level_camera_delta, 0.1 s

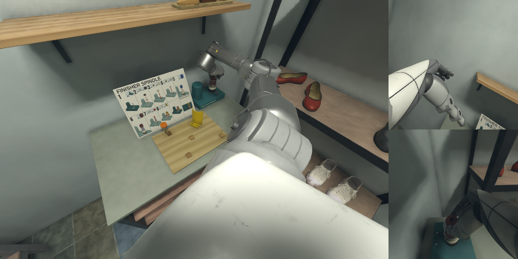R 138 499 892, -13 84 53, 97 0 22, 14, tips 15 29 134, 17 71 135, 7 48 68, -11 47 60. L -424 114 108, 8 43 90, 95 22 -20, 104, tips 9 10 133, 25 -112 135, 6 -113 135, -11 -113 131. Base. Head -53 50. Camera 675, 0 77 63, 100 0 0

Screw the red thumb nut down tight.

R501499499500501499486t502518495i502482494m500500500r500500500 L500500500 B500500500
